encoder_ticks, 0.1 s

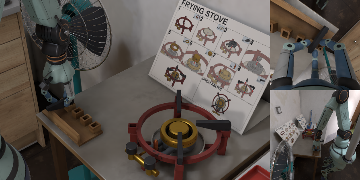R joints -32 14 140 -10 20 -64, 248 169 60, 0 1 -100, -27 96 1, 30, tips 0 -23 146, 20 11 147, -20 12 146. Torso joints 287. Base. Camera 4 -892 909, 34 72 -61, 90 -43 -1
1680,2206,3641,1937,2278,1318,30,0,-23,146,20,11,147,-20,12,146,287,0,0,2048

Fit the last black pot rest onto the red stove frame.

1681,2218,3643,1929,2263,1325,30,0,-23,146,20,11,146,-20,12,146,287,0,0,2048
